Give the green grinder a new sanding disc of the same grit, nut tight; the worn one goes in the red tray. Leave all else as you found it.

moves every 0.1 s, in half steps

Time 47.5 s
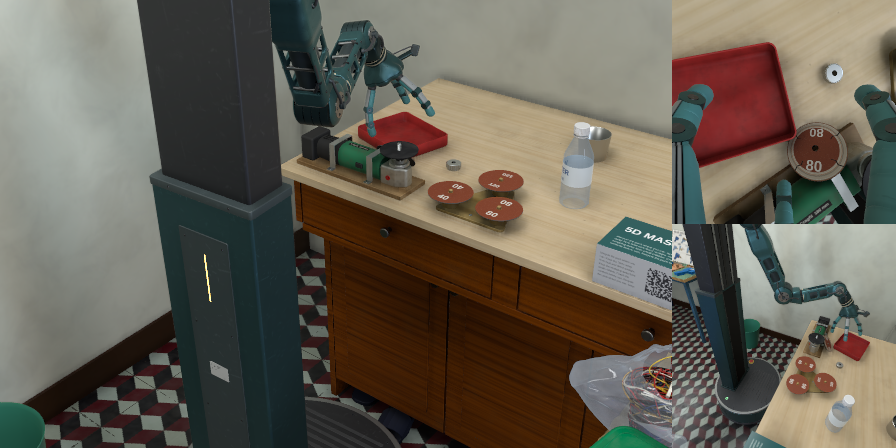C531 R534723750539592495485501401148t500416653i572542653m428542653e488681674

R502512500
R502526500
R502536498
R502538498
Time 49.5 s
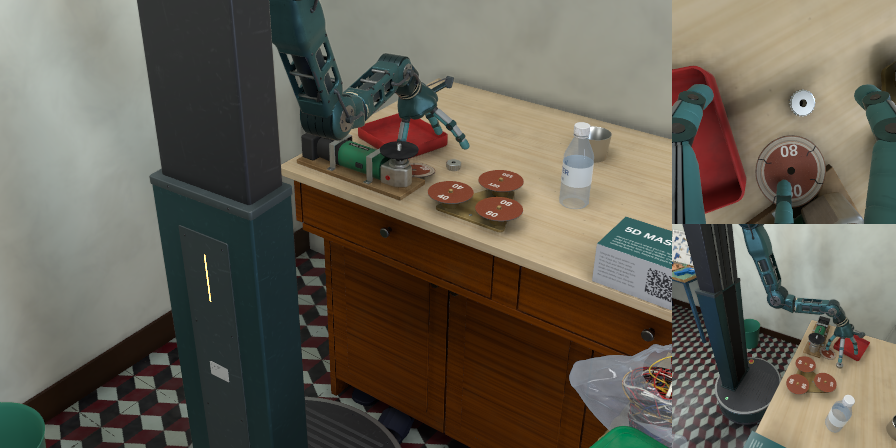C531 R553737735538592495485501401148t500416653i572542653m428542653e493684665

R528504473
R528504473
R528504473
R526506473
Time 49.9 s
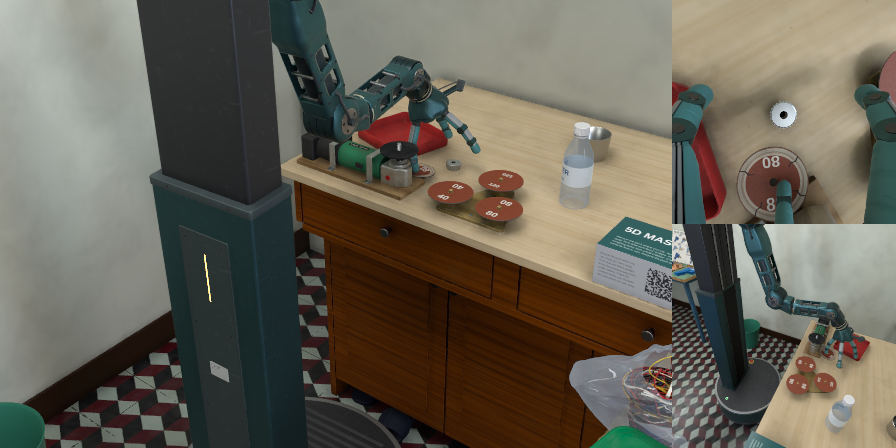C531 R559737730538592495484501401148t500416653i572542653m427542653e494684663

R526506473
R524506475m501500500
R521506478
R516506483
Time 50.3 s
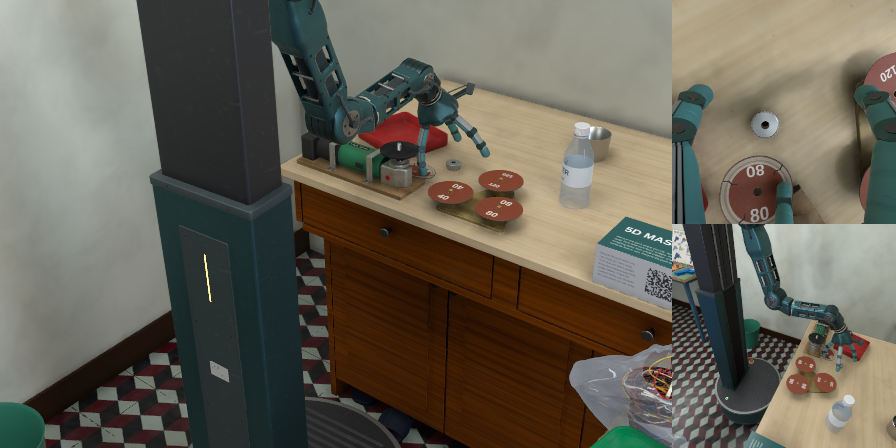C531 R563738726537593495484501401148t500416653i572542653m426542652e496684662

R505496495
R496484507m502499501
R493462515500500498500
R496444518
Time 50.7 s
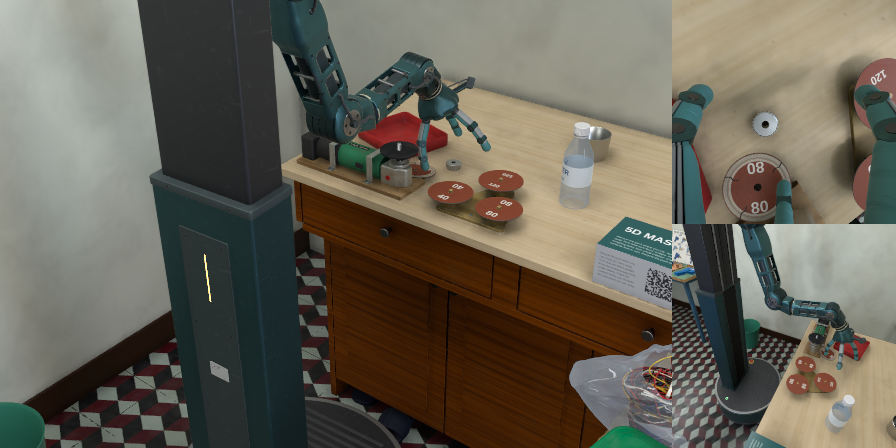C531 R563734727538592495484501401148t500416653i572542653m428541653e496684662

R499436512m499500500
R502442509
R505456505
R503472503
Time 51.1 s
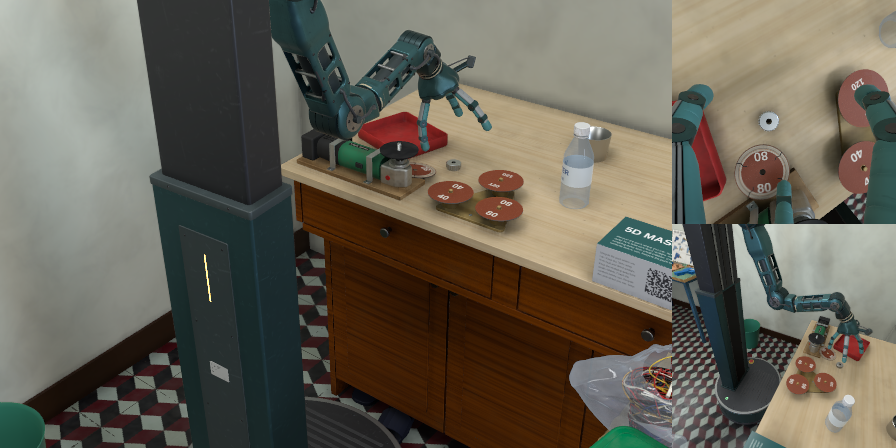C531 R563722729538592495484501401148t500416653i572542653m428542653e497683664

R502486500
hold
hold
hold
R498500502498494502500t500502500i498499500m502499500
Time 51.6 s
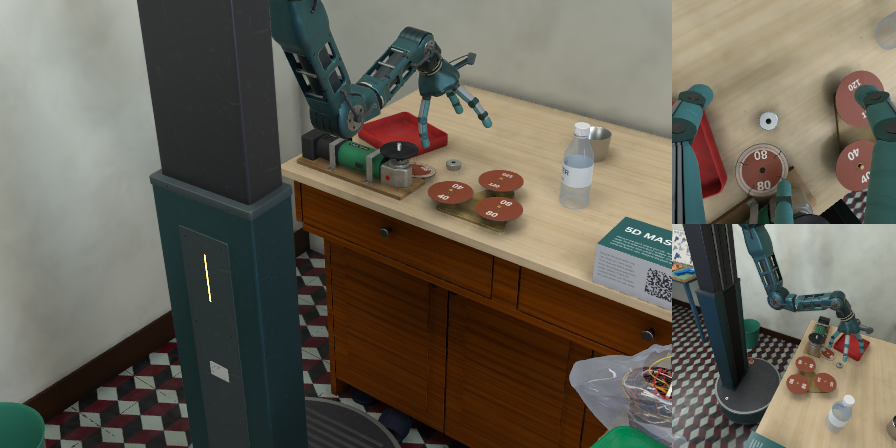C531 R563721729538592495484501401148t500416653i572542653m428542653e498683665

R496500501497488503500t500505500i496498500m504498500
R492500500495480505500i496498500m504498500
R488500499492474507500t500504500i496498500m504498500
R486500499490470508500t500503500i496498500m504498500
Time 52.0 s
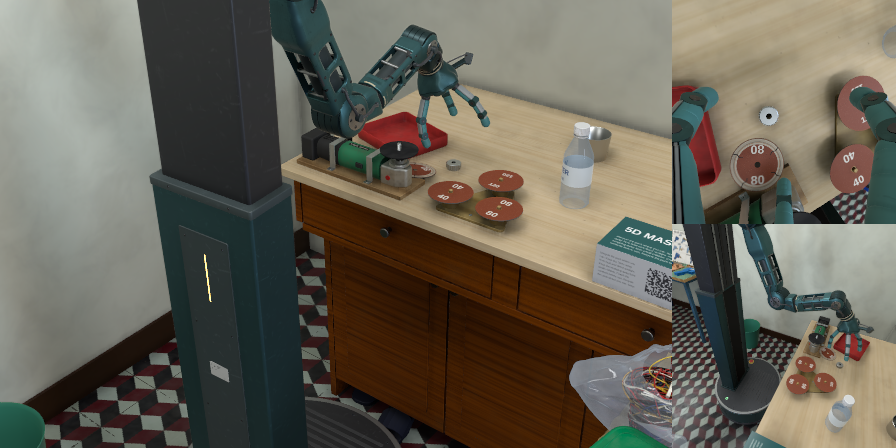C531 R562721729536593496497497400140t500421653i568539653m432539653e499682665

R486500499492466510500m504498500
R484500499492464510500t500502500i498499500
R484500499492464510500i501500500m499500500
R484500500492466510500t500507501i489494502m511494502
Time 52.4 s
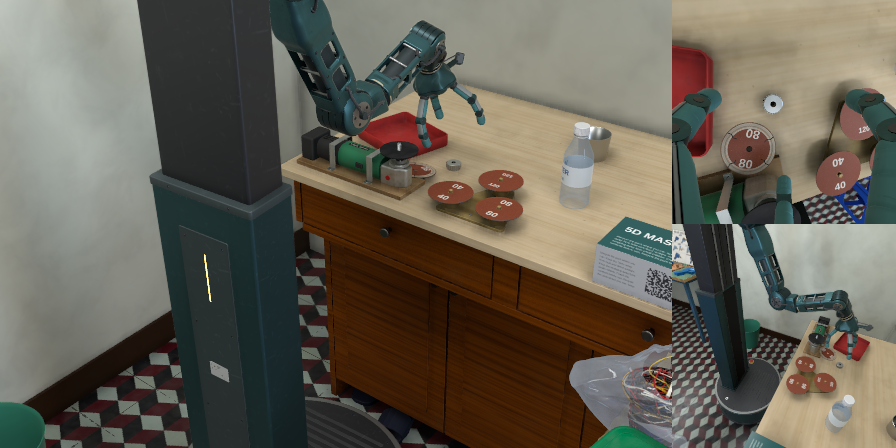C531 R558721729530595498522491403133t500424653i565537653m436537653e501681666

R485500501492466508500t500500499i499500500m500500499
R484500499492464508500t500506501i492495502m508495502
R484500499494464509500t500498499i505503499m495503499
R486500499494464509500m496502499
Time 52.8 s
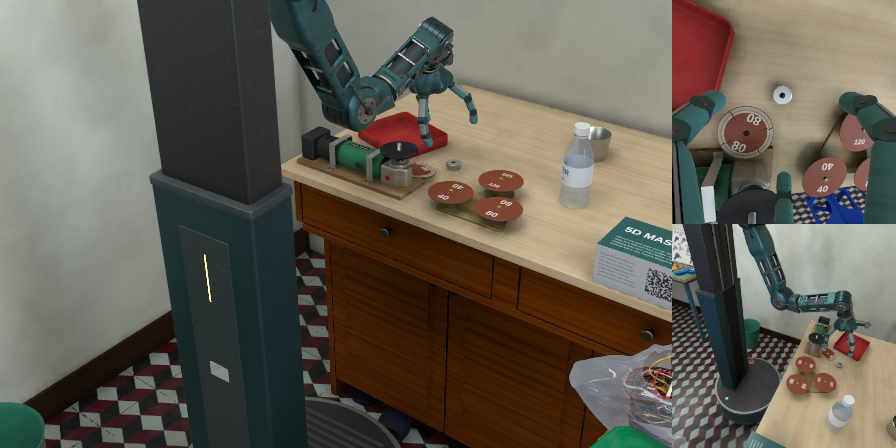C531 R555721729525597500546489412122t500429653i559534654m441534654e504680667

R484500499494464509500i505503498
R484500499494464509500
R484500499496464509500
R484500500496464507500
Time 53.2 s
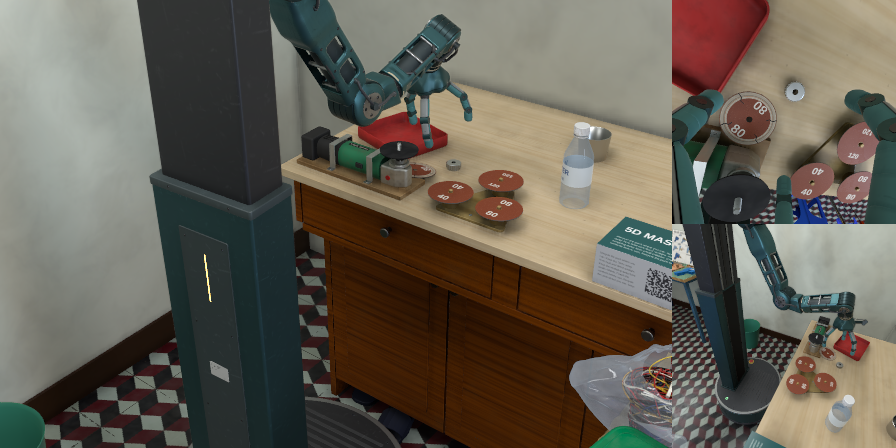C531 R552721729519598502568489427131t500426652i564537652m436537653e507678669

R484500500496462507500
R484500500496462507500
R486504499498464508500
R486514499496466509500
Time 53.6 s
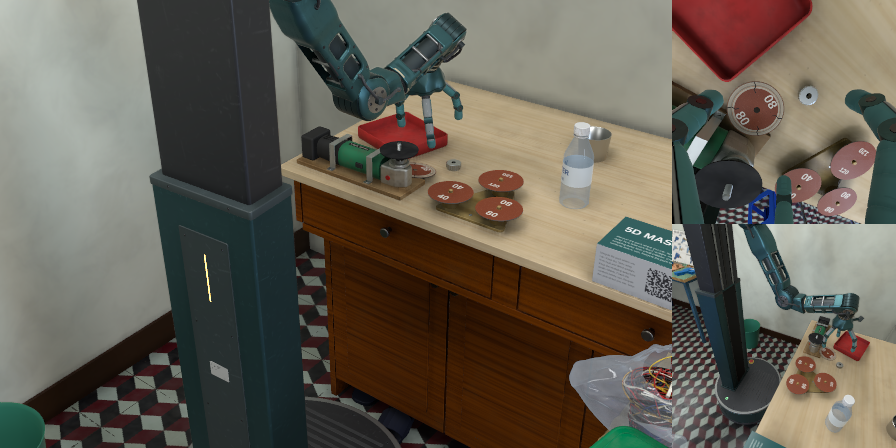C531 R548721729513599505585491448132t500426652i564537652m436537652e509676671

R484528499493466513500
R484540499493472515500
R488544499493478513500
R490538498494486511500
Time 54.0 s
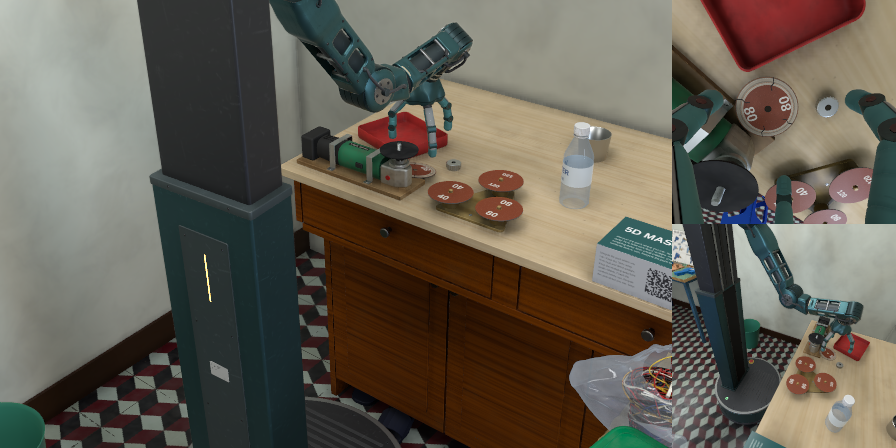C531 R545729728503600502594497467132t500426652i564537652m436537652e513673675

R494524499496492507500
R496512499499496504500
hold
hold
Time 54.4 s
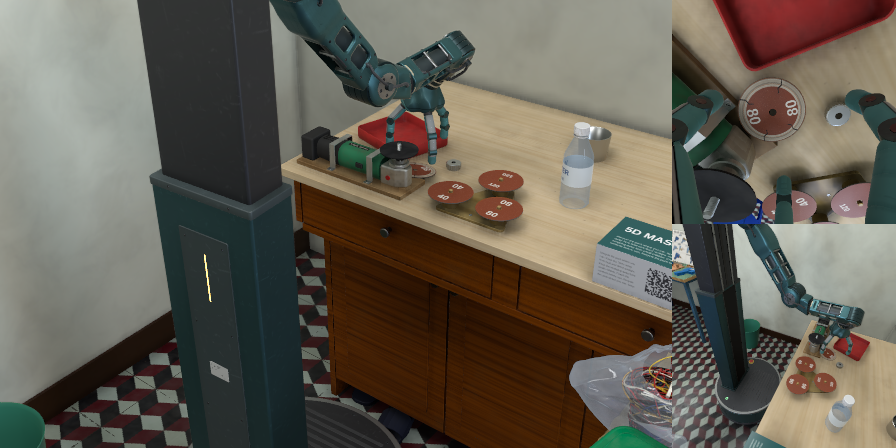C531 R544732728500600500596500471132t500426652i564537652m436537652e514671676

hold
R500516500
R500534500
R500548500
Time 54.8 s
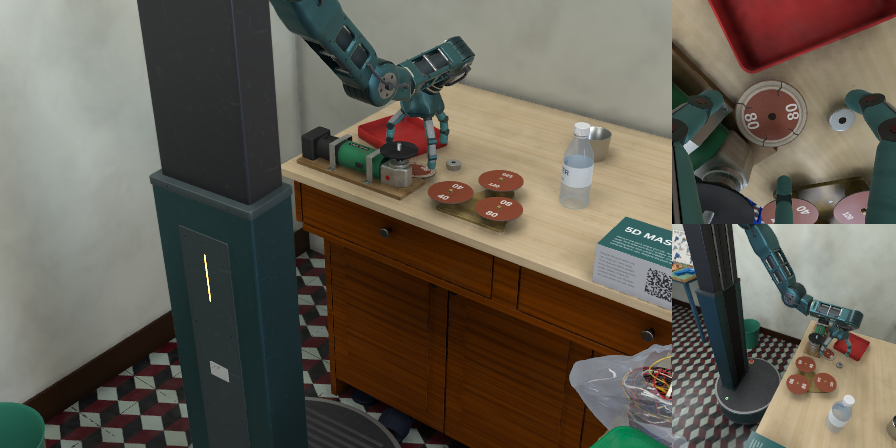C531 R544736728500600500596500471132t500426652i564537652m436537652e514671676

R500550500
R500542500
R500528500
R500518500
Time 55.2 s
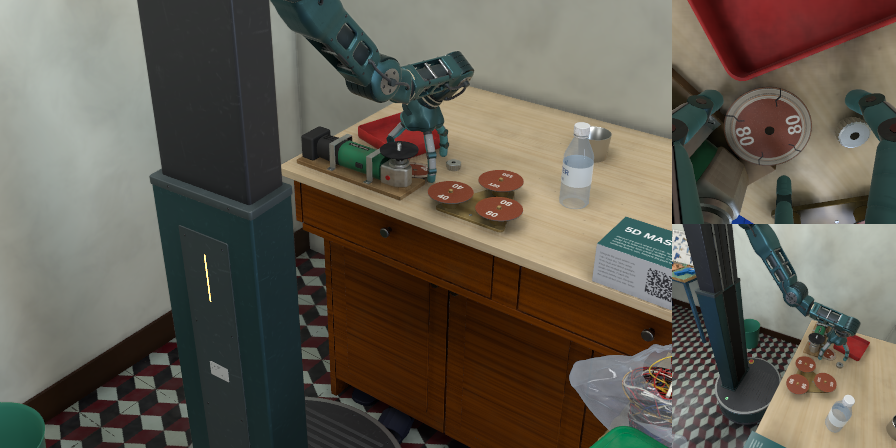C531 R544744728500600500596500471132t500426652i564537652m436537652e516670678

R500516500
R500510500
hold
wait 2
R502500502500502500500t500507500i495497500m505497500
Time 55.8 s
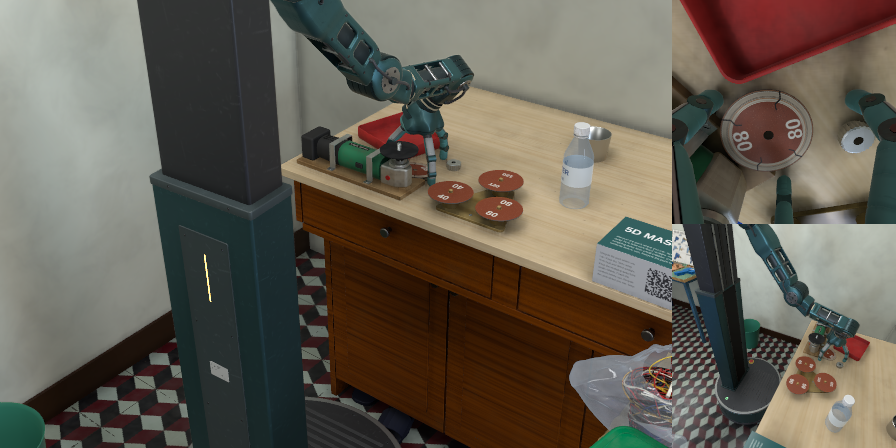C531 R544746728500600500596500471132t500426652i564537652m436537652e516669678

R501500504t500513500i490494500m510494500
R503500507500504500500i489494500m510494500
R503500507500504500500t500508500i495497500m504498500
R503500507500504500500i495497500m504497500
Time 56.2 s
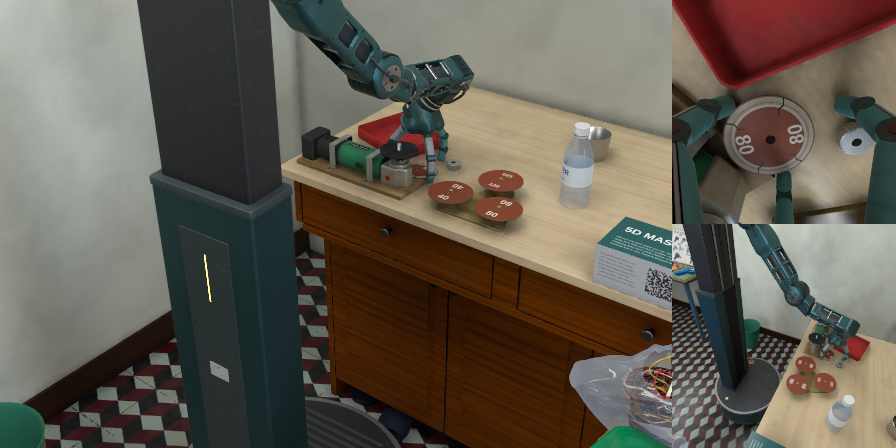C531 R544746729500600500595500468109t500438653i555531652m445532652e517668679

R503500507500504500500t500504501i484491500m516491500
R503500507500504500500t500494500i498499500m502499500
R503500507500504500500t500503500i492496500m507496500
R501500506500504500500t500523497i478487496m523487496
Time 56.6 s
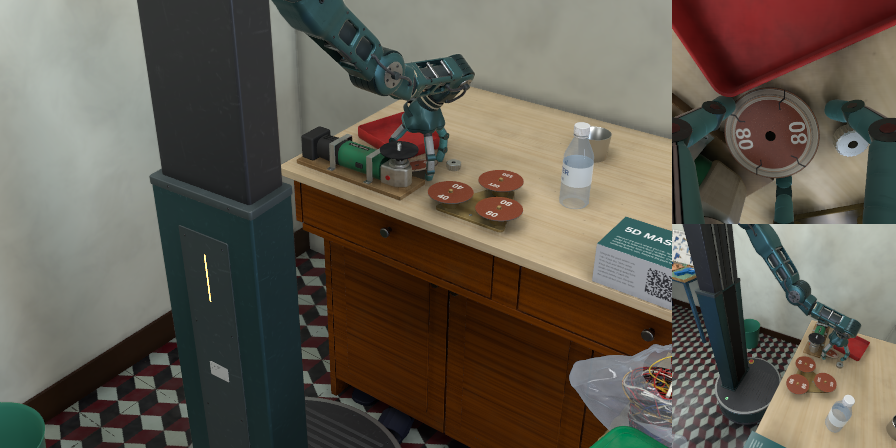C531 R545746730500600500594500466099t500437653i548527653m451528653e517667680

R501500504500504500500t500503500i504502500m497502500
hold
R502500502t500486500
Rt500495500
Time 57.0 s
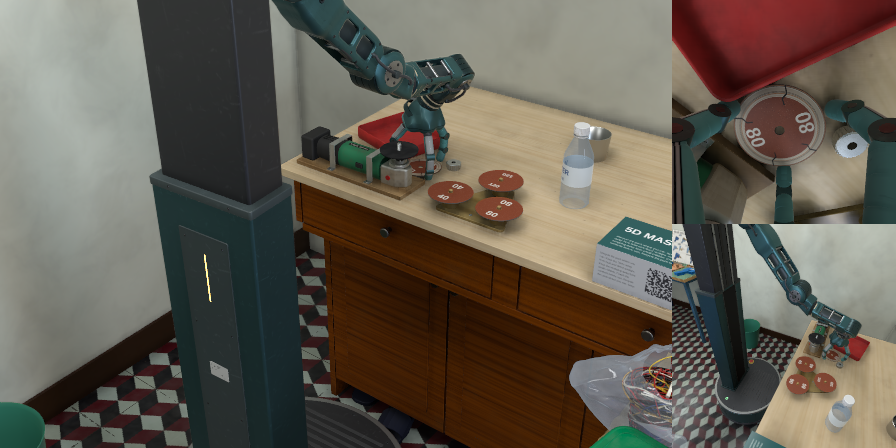C531 R545746731500600500593500464098t500441653i549528653m451528653e518667681

hold
hold
R494500499500492498500t500507500i496498500m504498500
R490502498500486500500t500506500
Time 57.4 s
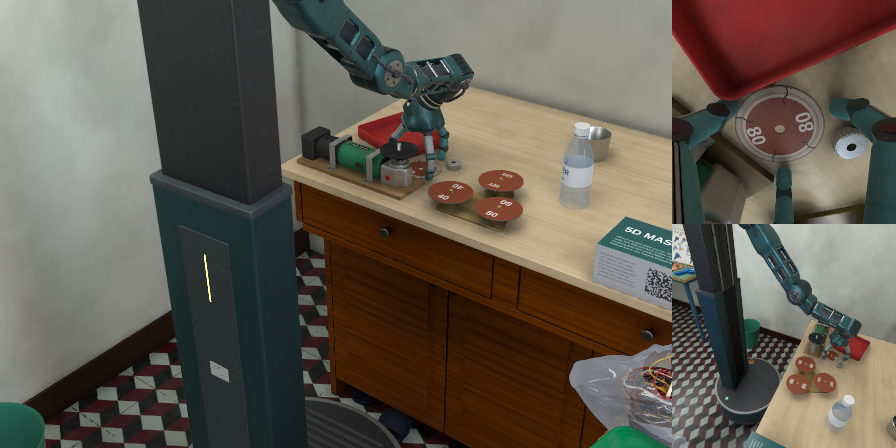C531 R544746731501600500594500467098t500443653i550529653m450529653e517667681

R492502498500488500500
Ri496498500m504498500
Ri496498500m504498500
R500500500t500501500i496498500m504498500
